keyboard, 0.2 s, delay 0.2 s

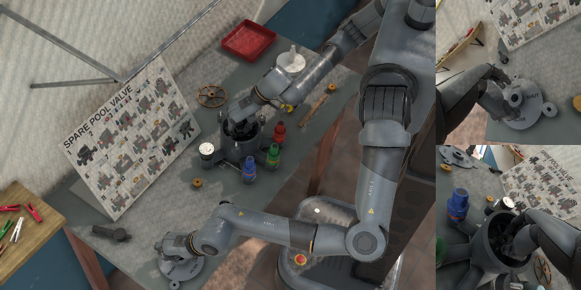R 74 1325 1031, -2 100 1, -97 -2 -24, 10, tips 15 28 123, 25 63 124, 6 45 63, -14 43 56. L -98 1358 631, 0 100 1, 96 0 -29, 62, tips 17 -8 123, 27 -86 125, 6 -86 125, -13 -40 67. Camera 1407, 0 80 59, 100 0 0

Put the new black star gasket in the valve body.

R> f7 x10
